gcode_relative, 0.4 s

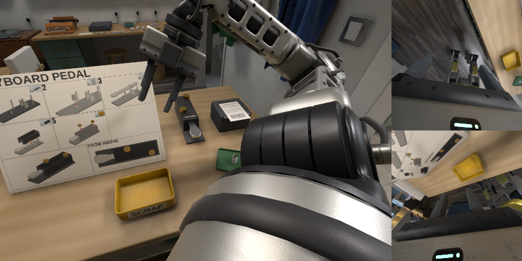R 310 -318 255, 25 43 -87, -86 -30 -40, 44. L 367 168 315, 0 0 -100, 0 -100 0, 110. Base. Head -61 40. Camera 81 -74 446, 37 -67 -64, -87 -49 0

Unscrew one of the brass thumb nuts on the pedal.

T1 G91 G1 X20.1 Y-58.2 Z-33.4 A20.8 B15.4 C-24.2 S43.7
